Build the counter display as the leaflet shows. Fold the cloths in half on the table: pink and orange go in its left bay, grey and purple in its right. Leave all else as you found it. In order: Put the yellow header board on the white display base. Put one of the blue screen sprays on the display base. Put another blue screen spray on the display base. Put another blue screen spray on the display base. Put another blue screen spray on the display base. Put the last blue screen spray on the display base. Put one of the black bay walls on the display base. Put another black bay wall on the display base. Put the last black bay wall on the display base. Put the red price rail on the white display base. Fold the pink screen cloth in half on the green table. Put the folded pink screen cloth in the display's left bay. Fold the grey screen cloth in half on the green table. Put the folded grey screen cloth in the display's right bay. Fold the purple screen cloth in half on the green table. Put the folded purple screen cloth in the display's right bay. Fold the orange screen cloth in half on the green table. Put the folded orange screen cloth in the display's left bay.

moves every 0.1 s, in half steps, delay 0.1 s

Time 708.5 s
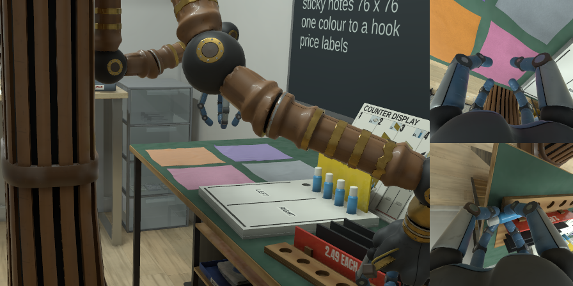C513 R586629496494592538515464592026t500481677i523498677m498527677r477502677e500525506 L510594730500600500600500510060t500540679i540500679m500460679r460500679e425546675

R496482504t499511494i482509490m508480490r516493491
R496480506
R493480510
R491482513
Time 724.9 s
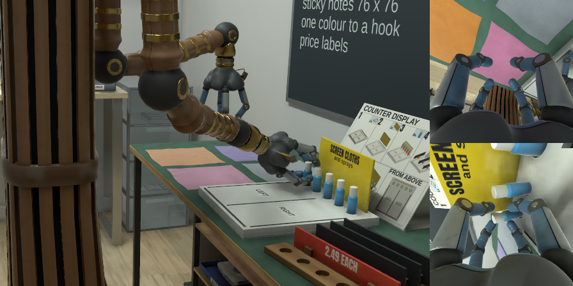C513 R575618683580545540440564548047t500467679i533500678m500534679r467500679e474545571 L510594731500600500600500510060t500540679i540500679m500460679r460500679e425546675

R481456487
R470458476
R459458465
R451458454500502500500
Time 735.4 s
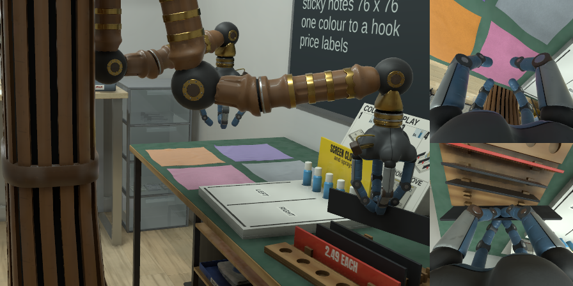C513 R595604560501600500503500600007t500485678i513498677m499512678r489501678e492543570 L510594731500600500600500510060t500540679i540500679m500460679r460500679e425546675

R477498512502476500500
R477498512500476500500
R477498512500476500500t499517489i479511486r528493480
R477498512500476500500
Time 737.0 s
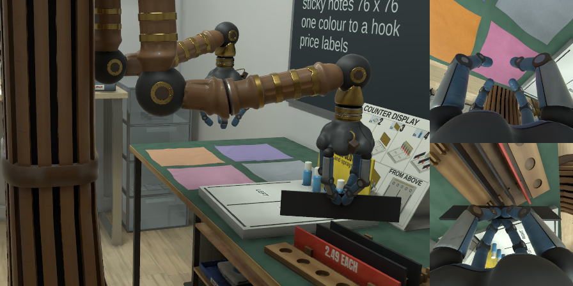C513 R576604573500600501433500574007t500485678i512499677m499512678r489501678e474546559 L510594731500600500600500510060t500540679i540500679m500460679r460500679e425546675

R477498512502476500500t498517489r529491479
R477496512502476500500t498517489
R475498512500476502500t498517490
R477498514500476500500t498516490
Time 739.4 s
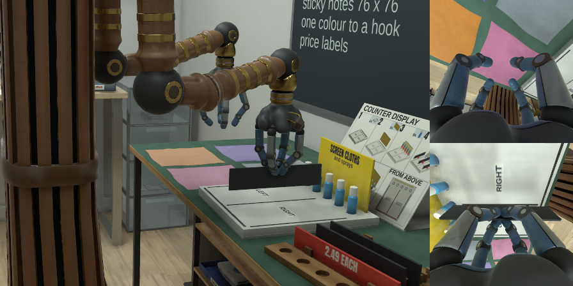C513 R546607638500600501410499543007t500485678i513499677m499512678r489501678e472546563 L510594731500600500600500510060t500540679i540500679m500460679r460500679e425546675

R473500566t497517489
R473500564t497517489
R475500562t497517489
R475500564t497517489
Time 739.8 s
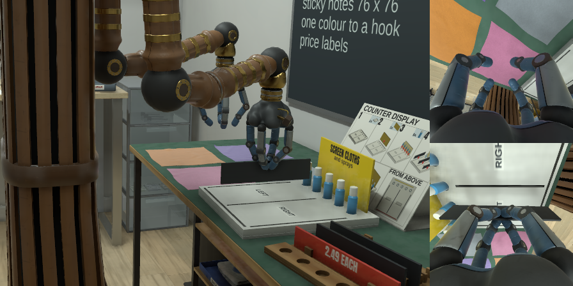C513 R541607653500600501410499543007t500485678i513499677m499512678r489501678e475545570 L510594731500600500600500510060t500540679i540500679m500460679r460500679e425546675

R475500564t497517489
R473500564t497517489
R475500564t497517489i481514487r529489478
R475502562t497517489
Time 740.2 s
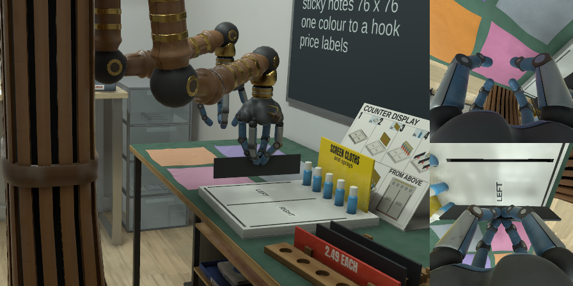C513 R535608668500600500410499543007t500485678i513499677m499512678r489501678e479544578 L510594731500600500600500510060t500540679i540500679m500460679r460500679e425546675

R482508549t497517489
R487514533t497517489e502494528
R493522516t497517489
R500526506t497517489r529488478
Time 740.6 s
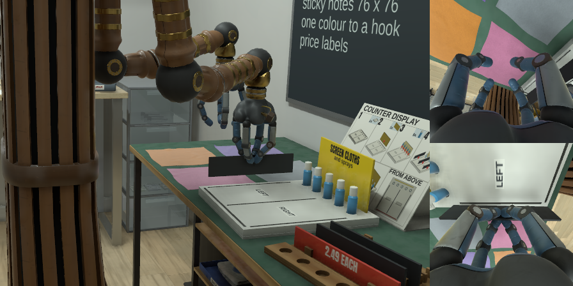C513 R532611678499600500410499543007t500485678i513499677m499512678r489501678e482543586 L510594731500600500600500510060t500540679i540500679m500460679r460500679e425546675

R504524498t497517489
R502518498t497517489
Rt497517489m502470477
Rt497517489
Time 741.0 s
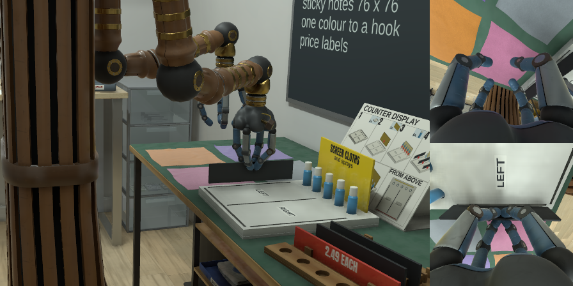C513 R533616679499600501410499543007t500485678i513499677m499512678r489501678e482542587 L510594731500600500600500510060t500540679i540500679m500460679r460500679e425546675

Rt497517489
Rt497517489
Rt497517489
Rt497517489
Rt497517489
Rt497517489m503470477
Rt496517489
Rt496517489
R498498496t496517489
Rt496517489
R500500496t496517489
Rt496517489i481514488
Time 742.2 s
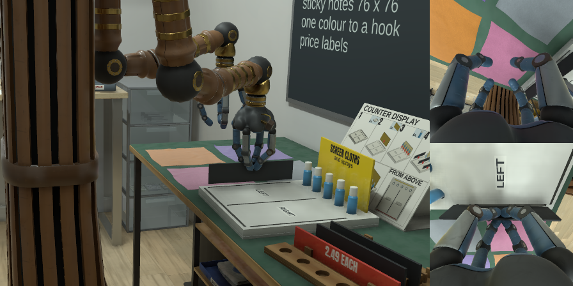C513 R533616678500600501410499543007t500485678i513498677m499512678r489501678e482542587 L510594731500600500600500510060t500540679i540500679m500460679r460500679e425546675

Rt496517489r529488478
Rt496517489
R498498498t496517489
R498500498t496517489
R498504498500498500500t496517489r530487478
R498506498502496502500t496517489
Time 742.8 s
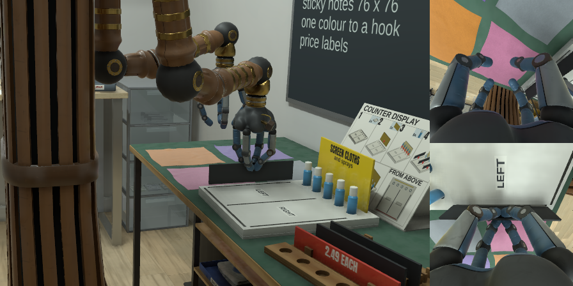C513 R533616678500600501410499543007t500485678i513498677m499512678r489501678e482542587 L510594731500600500600500510060t500540679i540500679m500460679r460500679e425546675

R498504498t496517489
R498504498502498500500t496517489i482515488
Rt496517489
Rt496517489
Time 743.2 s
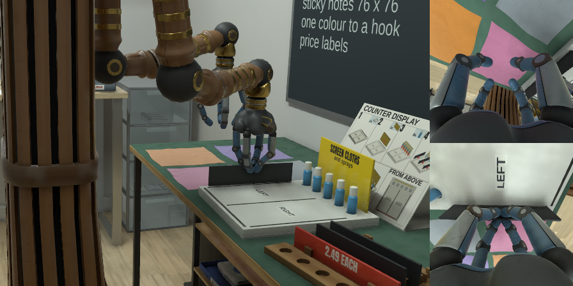C513 R533618679499600502409498541007t500485678i513498677m499512678r489501678e482543587 L510594731500600500600500510060t500540679i540500679m500460679r460500679e425546675

R498498498t496517489
Rt496517489
Rt496517489
Rt496517489m504470477
Rt496517489
Rt496517489
Rt496517489
Rt496517489
Rt496517489
R498500498t496517489
R498502498t496517489
R498504498t496517489
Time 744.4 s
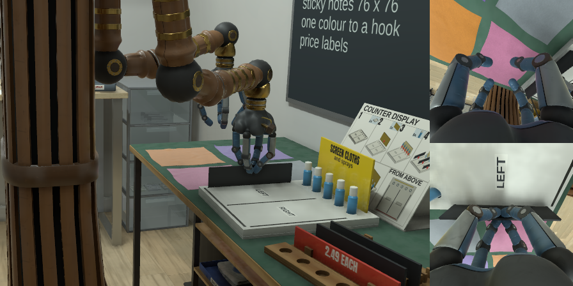C513 R532618679499600502409498541007t500485678i513498677m499512678r489501678e482543587 L510594731500600500600500510060t500540679i540500679m500460679r460500679e425546675

R500506498t496517489
Rt496517489r530486477
R498500496t496517489
Rt496517489
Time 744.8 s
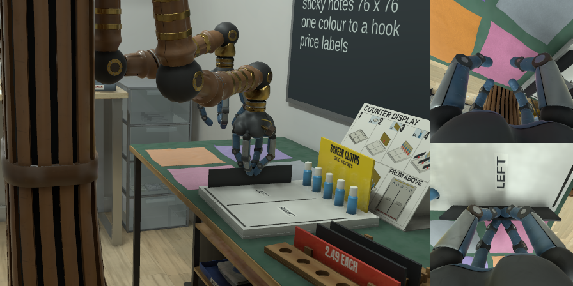C513 R532620679499600502409498541007t500485678i513498677m499512678r489501678e482543587 L510594731500600500600500510060t500540679i540500679m500460679r460500679e425546675

Rt496517489
Rt496517489
R500500498t496517489
R500506498t496517489
R498508498t496517489
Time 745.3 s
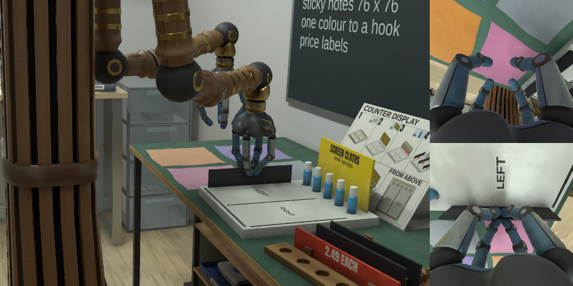C513 R532620679499600502409498541007t500485678i513498677m499512678r489500678e482543587 L510594731500600500600500510060t500540679i540500679m500460679r460500679e425546675

R498508498t496517489
R498508498t496517489
R498508498t496517489
R498506498t496517489
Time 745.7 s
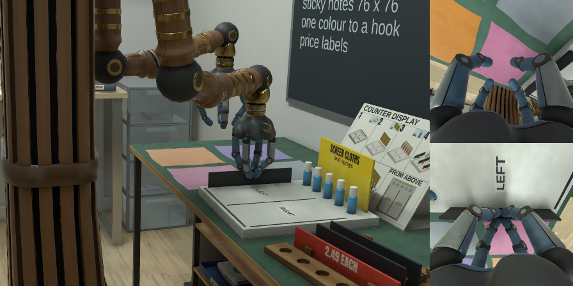C513 R532622679499600502409498541007t500485678i513498677m499512678r489500678e482542587 L510594731500600500600500510060t500540679i540500679m500460679r460500679e425546675

R500504498t496517489
Rt496517489
Rt496517489
Rt496517489
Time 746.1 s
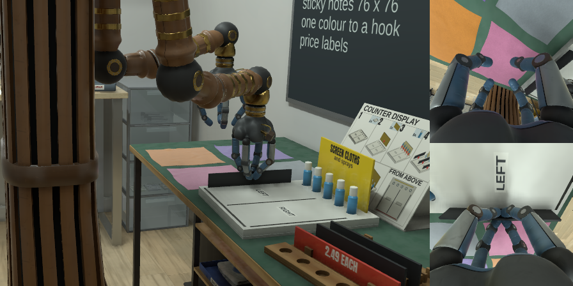C513 R532623679499600502409498541007t500485678i513498677m499512678r489500678e482542587 L510594731500600500600500510060t500540679i540500679m500460679r460500679e425546675

Rt496517489m504469477
Rt496517489
Rt498509495i491504495m502483490r516496490
R498500496t500501500i499500500m500499500r501500500
R500498496t500499500i501500500m500501500r499500500
Rt500499500i502501500m500501500r499499500
Rt500498499i502501500m501501499r499499499
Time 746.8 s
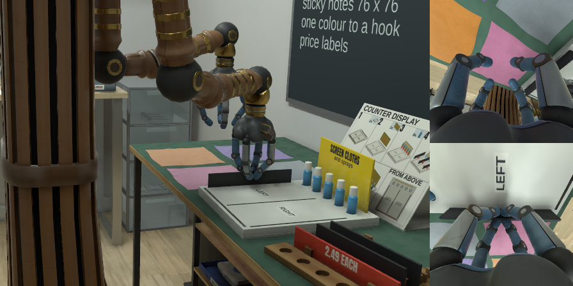C513 R532623679499600502409498541011t500483678i514497678m498514679r487502679e482542587 L510594731500600500600500510060t500540679i540500679m500460679r460500679e425546675

R498500498t500497499i503501500m501502499r498499499
Rt500493500i507502500m501508499r491499499
Rt500493501i509503501m502510500r489498500
Rt500496501i506502501m501507501r493499501
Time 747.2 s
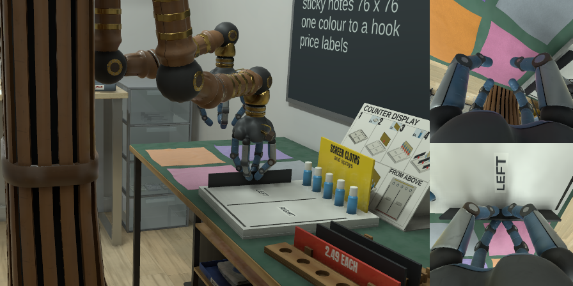C513 R532623679499600502409498541020t500478678i518499677m499518677r482501678e482542587 L510594731500600500600500510060t500540679i540500679m500460679r460500679e425546675

Rt500501501m501503501
Rm500500501
R498492498r501500500
R498484498
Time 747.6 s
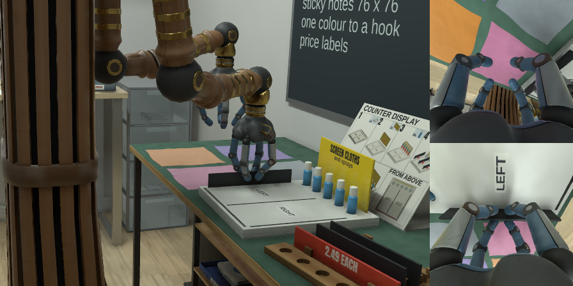C513 R532623679499600502409498541026t500477679i523500678m500523679r477500679e482542587 L510594731500600500600500510060t500540679i540500679m500460679r460500679e425546675

R500474498
R500462498
R500456494500502500500
R505454486500504500500
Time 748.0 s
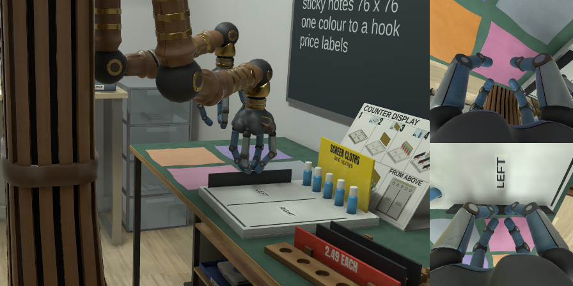C513 R532616679499600502409498541026t500477679i523500678m500523679r477500679e482543586 L510594731500600500600500510060t500540679i540500679m500460679r460500679e425546675

R514462469500510500500
R524478444498518500500
R534492424498524502500
R538498419500526502500
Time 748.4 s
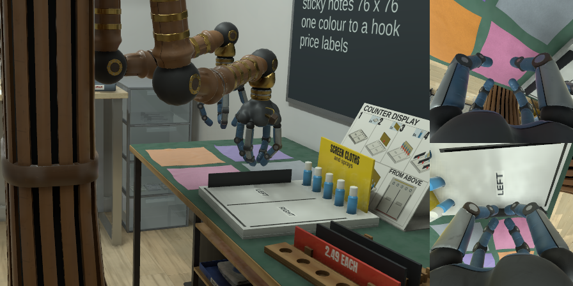C513 R536610670499600502414498550026t500478679i523500678m500523679r477500679e480544582 L510594731500600500600500510060t500540679i540500679m500460679r460500679e425546675

R538500419500526500500
R538498419498526500500
R536498420498526500500
R536498420498526500500
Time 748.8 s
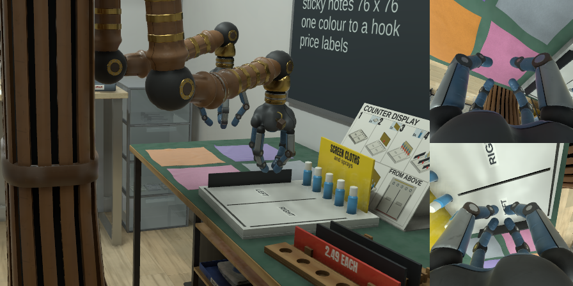C513 R545609652499600502426498567026t500478679i523500678m500523679r477500679e477545573 L510594731500600500600500510060t500540679i540500679m500460679r460500679e425546675

R538498421498526500500
R538498419498526500500
R536496420500526500500
R536498420500526500500
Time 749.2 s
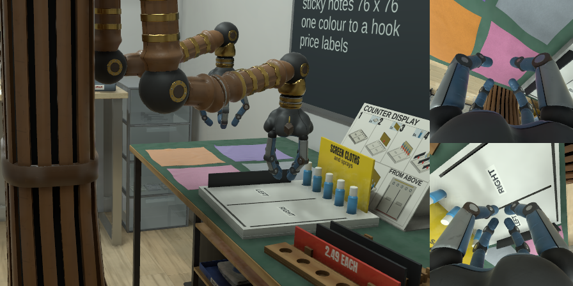C513 R553609634499600502441498581026t500478679i523500678m500523679r477500679e475546566 L510594731500600500600500510060t500540679i540500679m500460679r460500679e425546675

R536498420498526498500
R538498421498526498500
R536498420498524500500
R536498420498526500500
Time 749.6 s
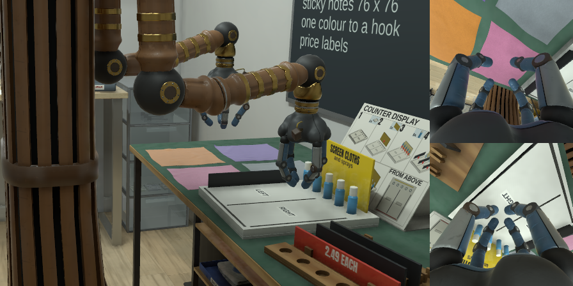C513 R562609616500600502458498591026t500478679i523500678m500523679r477500679e472546562 L510594731500600500600500510060t500540679i540500679m500460679r460500679e425546675

R538498421498526500500
R538496421498526500500
R536496420498526500500
R536498420498526498500
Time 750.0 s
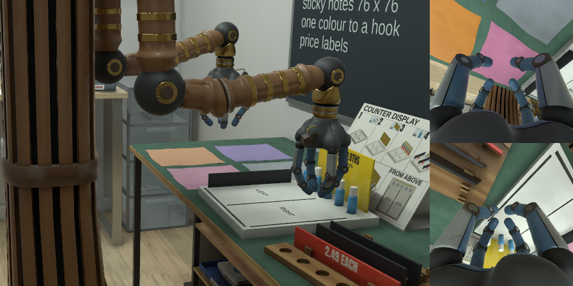C513 R570608598500600501477499597026t500478679i523500678m500523679r477500679e473546561 L510594731500600500600500510060t500540679i540500679m500460679r460500679e425546675

R536498420500526498500
R536498420500526500500
R536496420498526500500
R536496422498526500500
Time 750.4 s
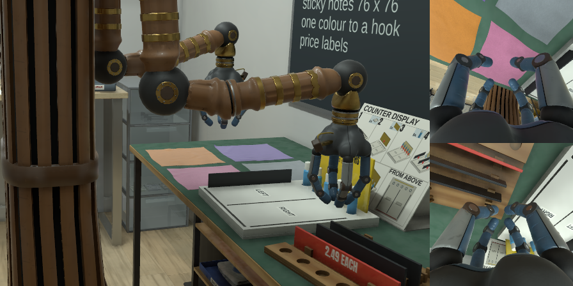C513 R578608581500600502497498600026t500478679i523500678m500523679r477500679e475546562 L510594731500600500600500510060t500540679i540500679m500460679r460500679e425546675

R536498422498526500500
R538496421498526498500
R534498426498524498500
R529504438498520500500
